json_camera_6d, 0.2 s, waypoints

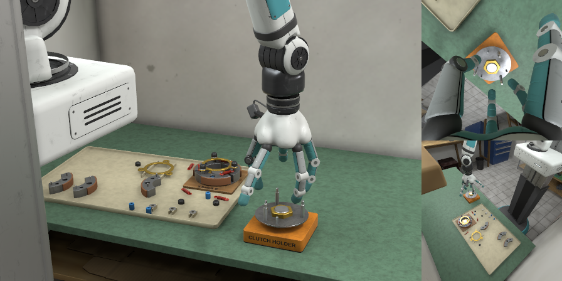R 134 83 1321, 2 93 37, 91 13 -40, 73, tips 0 -46 152, 106 -35 135, 26 36 152, -26 36 152, -106 -34 135. Base. Camera 667, -2 -93 -37
{"arm": {"position": [0.134, 0.083, 1.321], "rotation": [0.419, -0.342, 0.841, 0.908, 0.135, -0.397], "gripper": 0.073, "thumb": [0.000, -0.046, 0.152], "index": [0.106, -0.035, 0.135], "middle": [0.026, 0.036, 0.152], "ring": [-0.026, 0.036, 0.152], "little": [-0.106, -0.034, 0.135]}, "base": [0.000, 0.000, 0.000]}

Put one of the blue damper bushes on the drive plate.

{"arm": {"position": [0.134, 0.083, 1.321], "rotation": [0.419, -0.342, 0.841, 0.908, 0.134, -0.397], "gripper": 0.158, "thumb": [0.000, -0.089, 0.147], "index": [0.085, -0.028, 0.147], "middle": [0.053, 0.073, 0.147], "ring": [-0.053, 0.073, 0.147], "little": [-0.086, -0.027, 0.147]}, "base": [0.000, 0.000, 0.000]}
